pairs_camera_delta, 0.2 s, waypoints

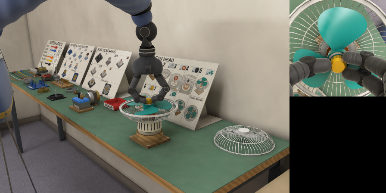R 15 21 1103, 3 96 28, -100 2 5, 17, tips 0 -22 158, 15 17 160, -15 18 160. Base. Camera 490, -4 -96 -28

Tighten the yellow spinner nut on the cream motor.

position x=+0 y=+0 z=+0 rotation rx=+1.0 ry=+23.1 rz=+6.4 grip=-14 thumb thumb_x=+0 thumb_y=+13 thumb_z=-7 index index_x=+0 index_y=-12 index_z=-7 middle middle_x=+0 middle_y=-13 middle_z=-7 | base forward=+0 left=+0 turn_left=+0.0
